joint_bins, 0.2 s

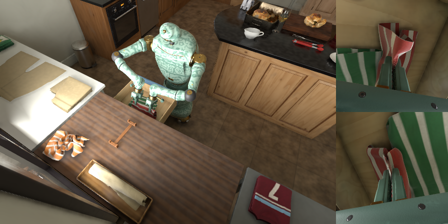R joints 106 31 -107 110 -148 85 154, 572 -112 707, 38 -1 -93, -93 2 -38, 4. L joints 96 19 -95 102 -157 98 146, 570 36 703, 38 0 -93, 93 -2 38, 4. Torso joints 138. Base. Camera 1260 605 1920, -50 -29 -81, -52 86 2

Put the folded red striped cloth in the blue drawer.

125 128 117 142 105 129 149 14 123 129 119 142 108 131 144 2 128 128 128 128
